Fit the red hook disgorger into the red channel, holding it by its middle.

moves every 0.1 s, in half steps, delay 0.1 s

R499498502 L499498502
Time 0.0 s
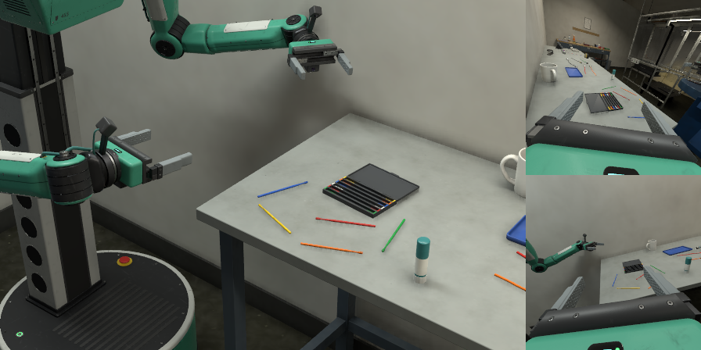C531 R455701604570510570570503429110e344715620 L536721727529509405405495470110e434732811

R499502502 L499502502
R499514502e503514499 L499514502e503516499
R499528502e503532499 L499528502e503532499
R499540502e503542499 L499540502e501542498
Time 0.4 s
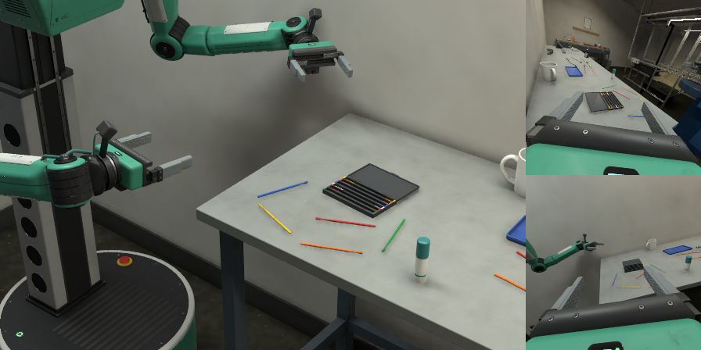C531 R455704604570510570570503429110e344716620 L536723727529510405405495470110e434733811

R499548502e502544501 L499550502e501542496
R499548502e502544501 L499550502e499542497
R498542503e503542499 L499542502e501542498
R498540503e503540499 L499538502e501540498
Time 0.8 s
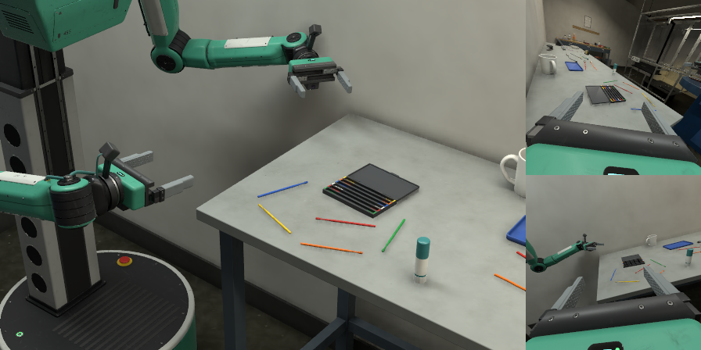C531 R455713604570510570570503429110e344726620 L536733727529509405405495470110e434742811

R497538501e503540499 L499538502e501540498
R497536501e503540499 L497538501e503540499
R499536502e504540498 L499536502e503540499
R499538502e503540499 L499538502e503540499
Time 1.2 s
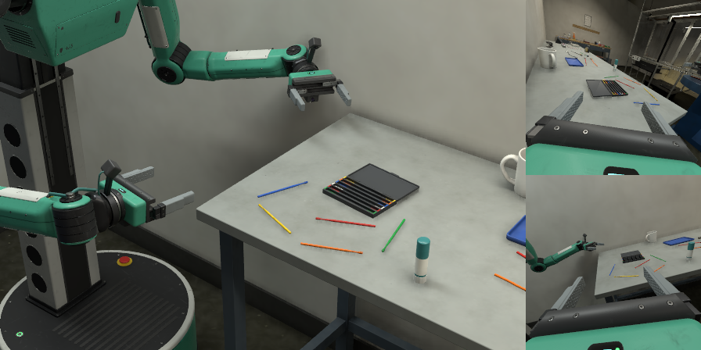C531 R455723604570510570570503429110e344734621 L536743727529509405405495470110e434751811

R499538502e503540499 L499538502e503540499
R499530502e502538497 L499532502e504540501
R499518502e503532495 L499518502e506534502
hold
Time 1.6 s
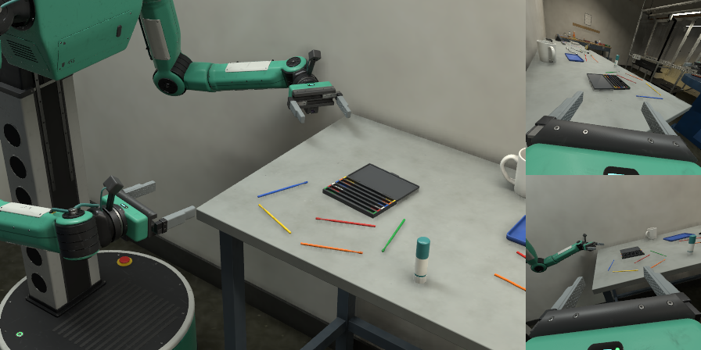C531 R455731604570510570570503429110e344743620 L536751727529510405405495470110e434760811

hold
hold
hold
hold
R517504511499506502497
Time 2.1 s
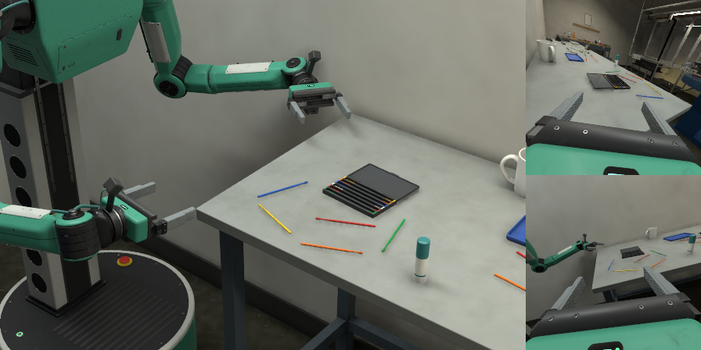C531 R455731604570510570570503429110e344745620 L536751727529509405405495470110e434762811

R535508520498512506492
R554510531496520509500
R569510538494526513493
R579510544495530516500
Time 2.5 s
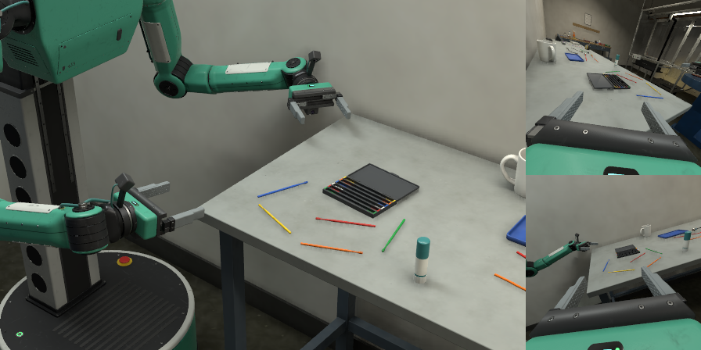C531 R463733607576514564564505423102e345747622 L536751727529510405405495470110e434762811

R586508547495532516494
R586508547495532516500e541510515
R586508547495532516494e550510516
R585506549495532516500e559510519
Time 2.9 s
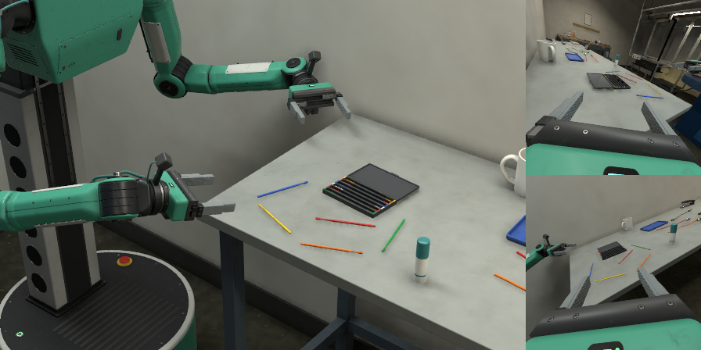C531 R479735616585524547547508412089e351749625 L536751727529509405405495470110e434762811

R585506549495532516494e570512529
R585508546495534516500e583516542
R583510545492534516493e592518557
R583512545492532516500
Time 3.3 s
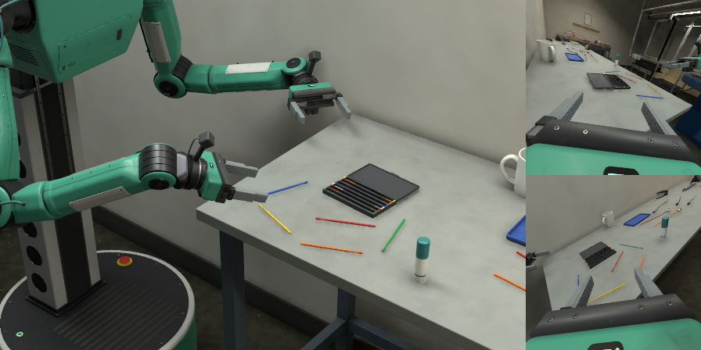C531 R498738626590536525524508403077e365751631 L536751727529509405405495470110e434762811

R580516542495532516500
R559516531497526512500
R537514520497516508500
R526514512498512506500 L496498499
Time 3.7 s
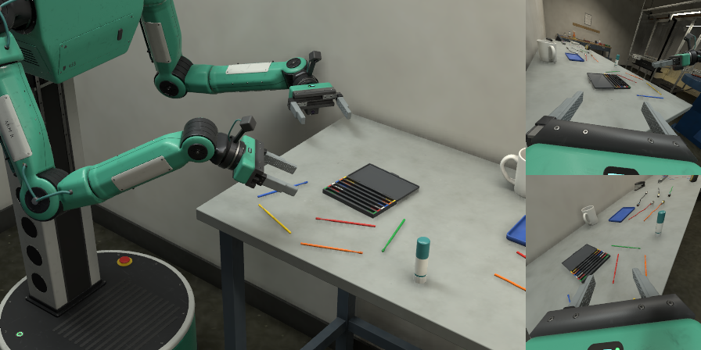C531 R515741635588547503500506400070e383754645 L536751727530509405405495470110e434762811

R524514511498512506500
R530506517497510505500e523470453
R530508520497510505500e513422356
R519520508498510506500e515380319
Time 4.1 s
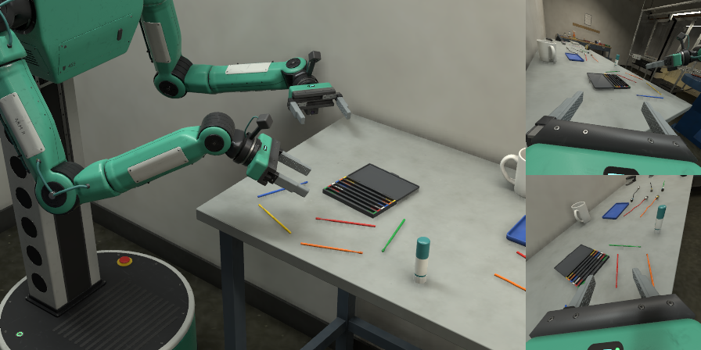C531 R523744639586551493490503401070e390751646 L536751727530509405405495470110e434762811

R512528500500510507500e530356340
R511528498500510507500e546352382
R513524499498510506500e555362423 L498498503
R511522498498510506500e551396462
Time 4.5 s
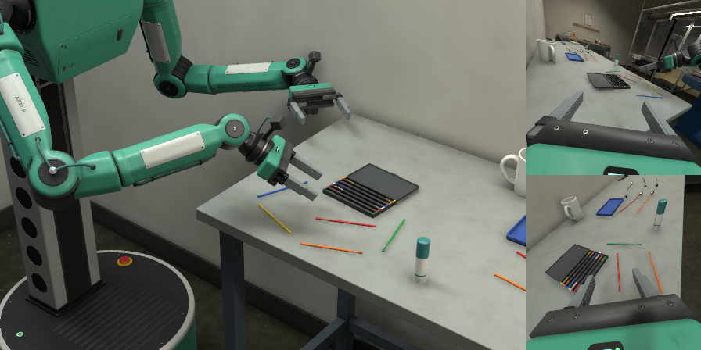C531 R528749641583554485482501402070e397723613 L536751727529509405405495470110e434762811

R509520497499508504500e541436488
R504514498499504504500e524468499
R499504497501502503500e511490502
Re506496502 L497498498
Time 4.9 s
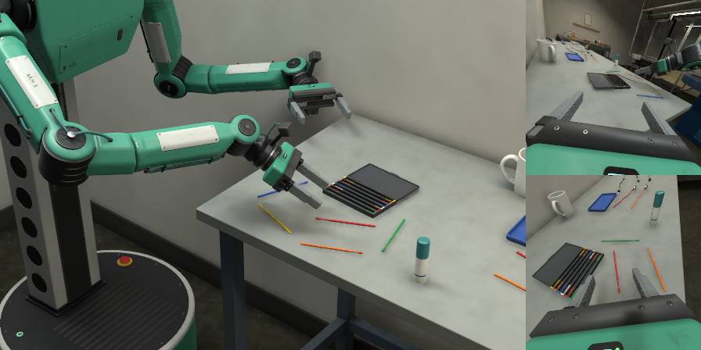C531 R531753640580557480476500403070e405708609 L536751727529509405405495470110e434762811

hold
hold
hold
hold
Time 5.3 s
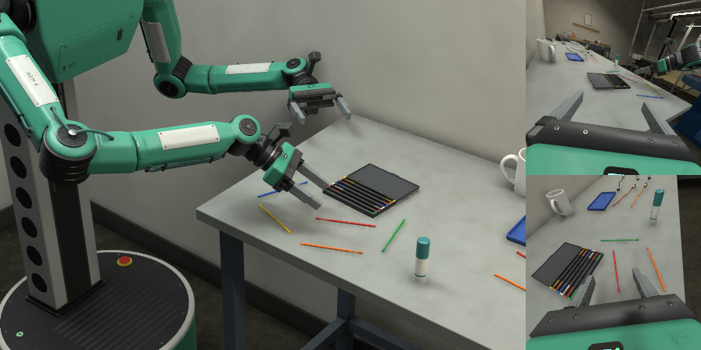C531 R531754640580557480475500403070e405708609 L536751727529509405405495470110e434762811

hold
L497496501
R496496499
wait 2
R497498501
R497498501500500500487
R507504497
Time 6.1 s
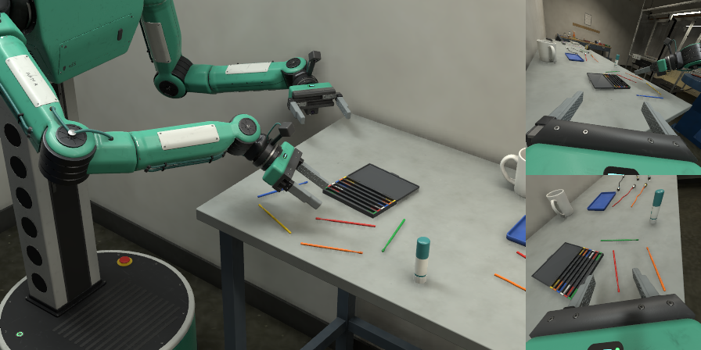C531 R530753640580557480475500403070e405708609 L536751727529509405405495470110e434762811

R522510493500500500466
R535520490501500503500
R543530485501500503488
R540534486501500503500
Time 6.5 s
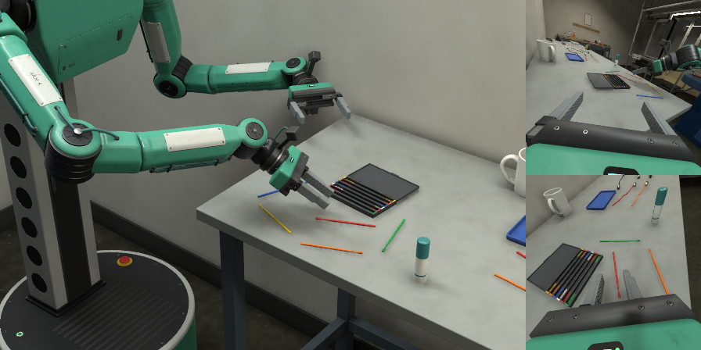C531 R534755640579558480475500403036e409708611 L536751727529509405405495470110e434762811

R531534489501502503500
R522528493 L497498501
R512522496500500500500
R505514496
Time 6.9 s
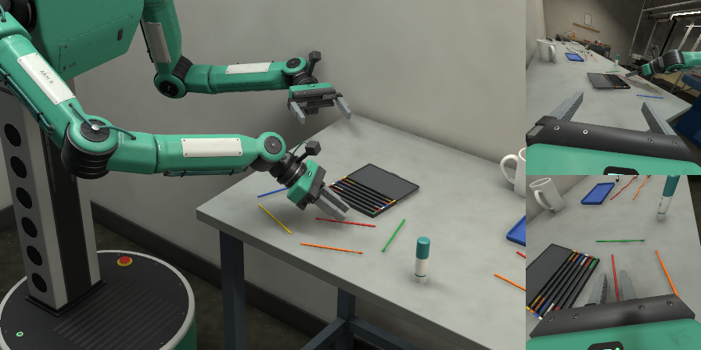C531 R543764637578560480475500403024e414710618 L536751727529509405405495470110e434762811

R499508497
hold
hold
R497498501500500500490
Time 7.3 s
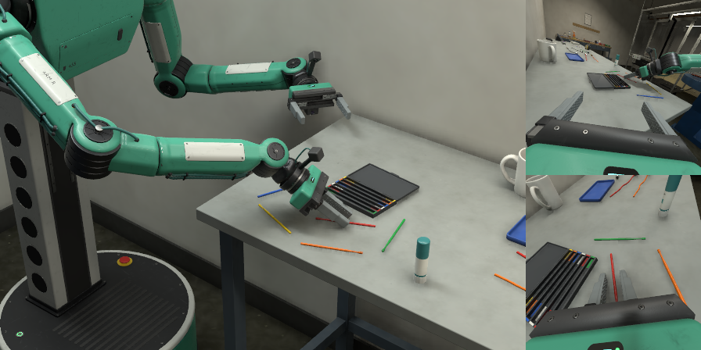C531 R544766636578560480475500403024e415711619 L536751727529509405405495470110e434762811

hold
hold
hold
R497496501500500500486
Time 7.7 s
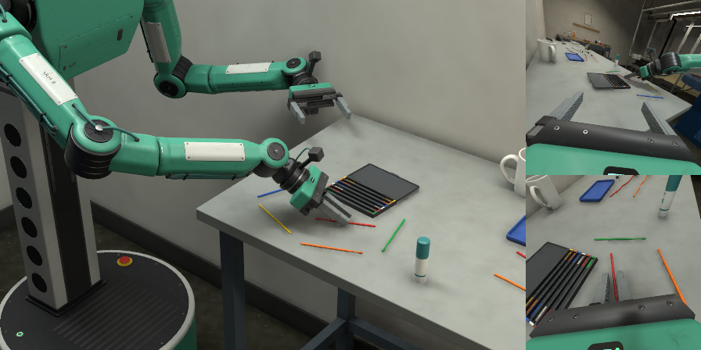C531 R544766636578560480475500403014e415711619 L536751727529509405405495470110e434762811

hold
hold
hold
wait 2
R499484502e504488498
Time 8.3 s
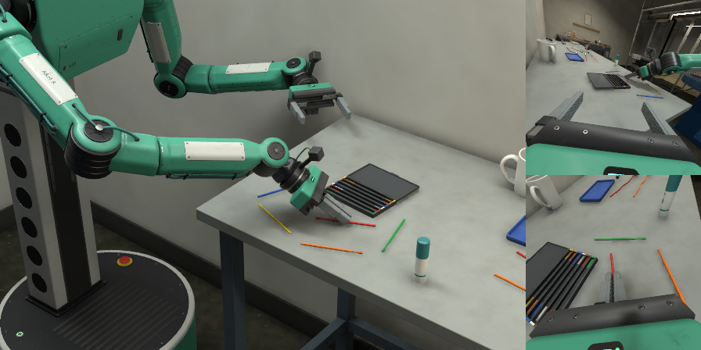C531 R544766636577560480475500403003e415711619 L536751727529509405405495470110e434762811

R499470504500502500500e508482495
R501462510500510500500e512486503
R502462516500520500500
R508464529500528500500
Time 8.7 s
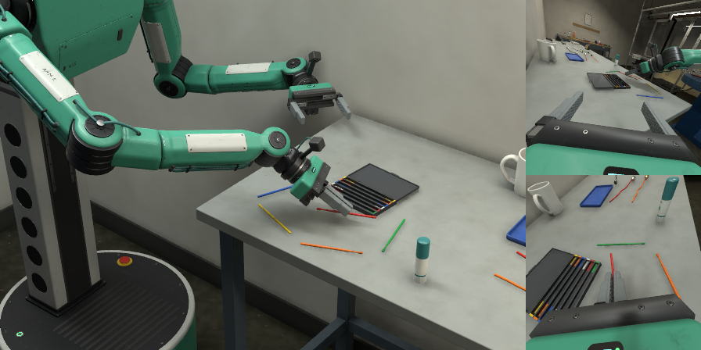C531 R544761637577560478472500404003e416708619 L536751727529509405405495470110e434762811

R511472538500530500500e545492548
R512484544500532500500e555480555
R513492546498532499500e557478563
R511502545498532499500e555486574
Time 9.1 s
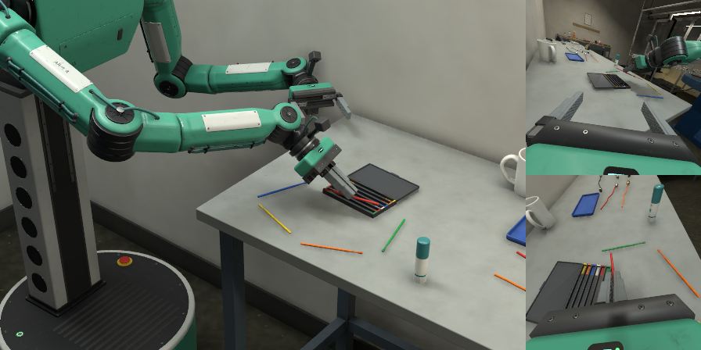C531 R547756645570560462452500412003e425706628 L536751727529509405405495470110e434762811

R509510544500530500500e550492580
R506514535500526500500e542492575
R502516525500520500500e534486561
R500512514500514500500e522488543
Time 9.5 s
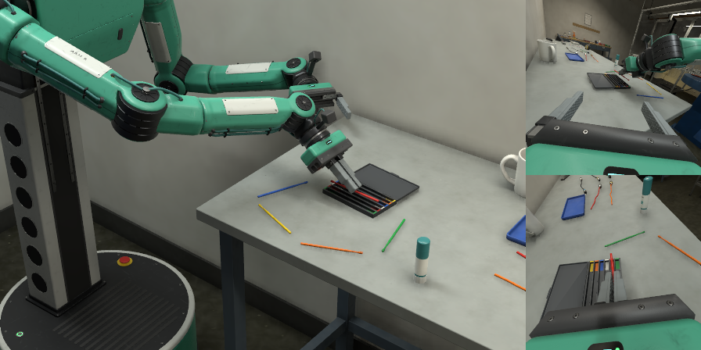C531 R550759655559560446432500426003e435703643 L536751727529509405405495470110e434762811

R498508506500508500500e513494528
Re508490513
hold
hold
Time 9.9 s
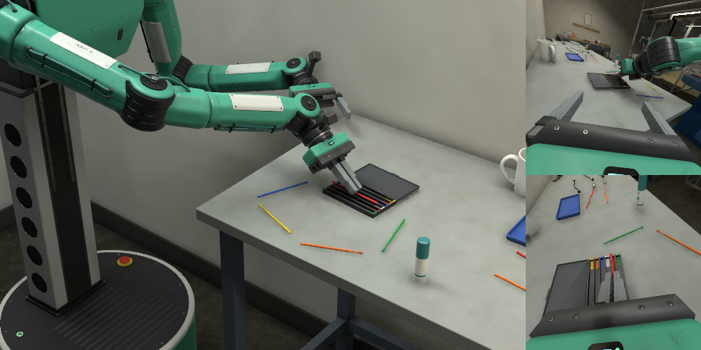C531 R550761656556559443429500430003e439701649 L536751727529509405405495470110e434762811

hold
R496506499502502501500e503496509
R494512501e507496512
R496508502e505496510
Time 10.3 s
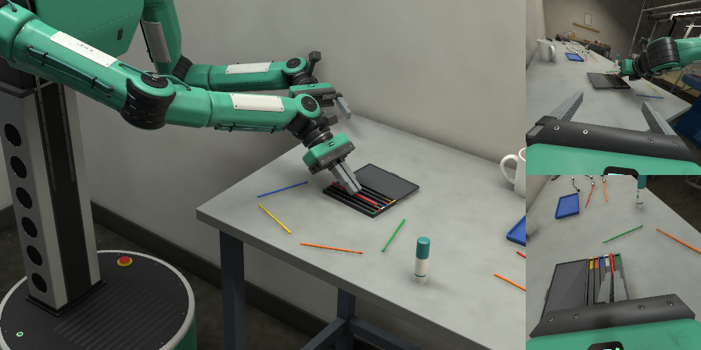C531 R550762656556560443428500430003e439700649 L536751727529509405405495470110e434762811

R496506502e506494509
Re506492509
R496502499
hold
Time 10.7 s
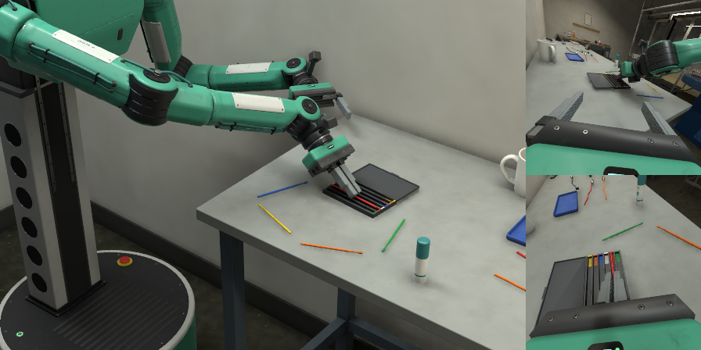C531 R550763657556560443428500430003e440699650 L536751727529509405405495470110e434762811

hold
hold
R497496501500502500510
hold
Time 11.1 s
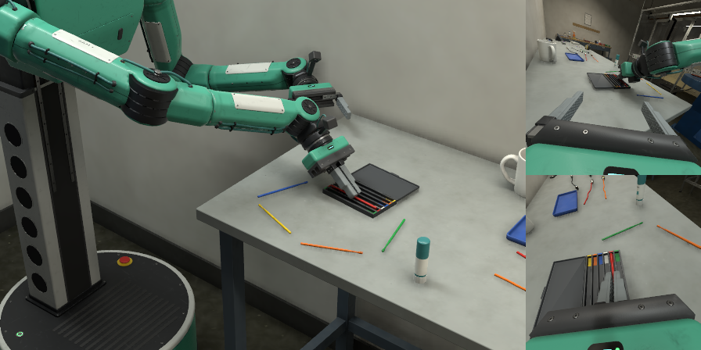C531 R550764657555560443428500431007e440699650 L536751727529509405405495470110e434761811

R497498501
hold
R496496499501498498511e506492499
R496482499e507478493
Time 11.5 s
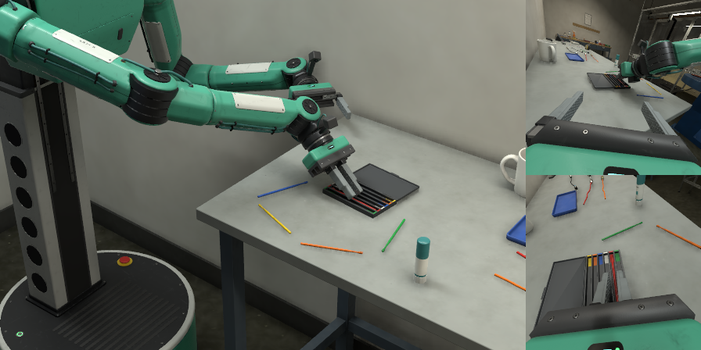C531 R550764657555560442428500431023e440699651 L536751727529509405405495470110e434761811

R493462503500500500526e509462489
R484444513e508458484
R475430524500500500524e504458476
R465430532e500460474
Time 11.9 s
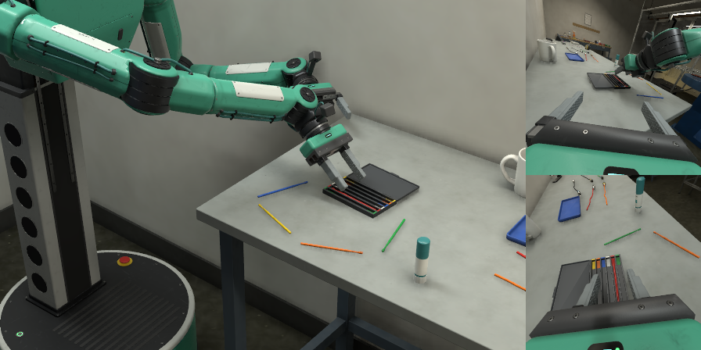C531 R548755659556560443428500430061e441691647 L536751727529509405405495470110e434762811

R460438536
R465454535
R474472526
R484486513
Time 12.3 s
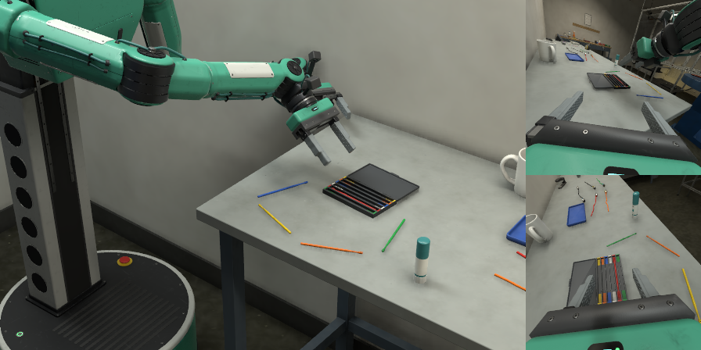C531 R540743666556560443428501430070e441683641 L536751727529509405405495470110e434762811

hold
hold
hold
hold
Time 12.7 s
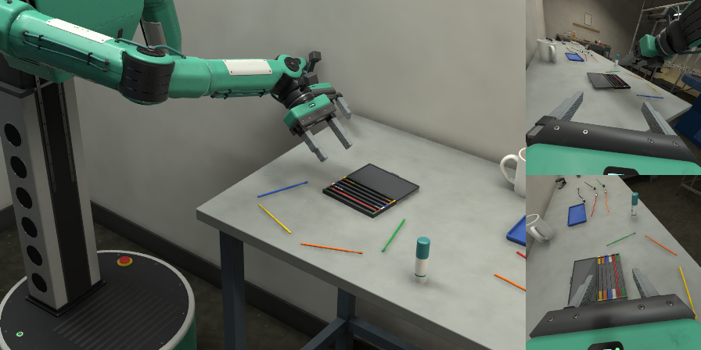C531 R539742667556560443428500431070e440682641 L536751727529509405405495470110e434762811

hold
hold
hold
hold
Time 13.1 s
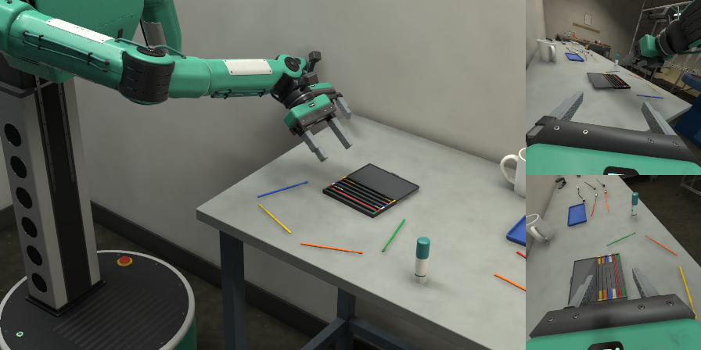C531 R539742667556560443428500431070e441682641 L536751727529509405405495470110e434762811

done
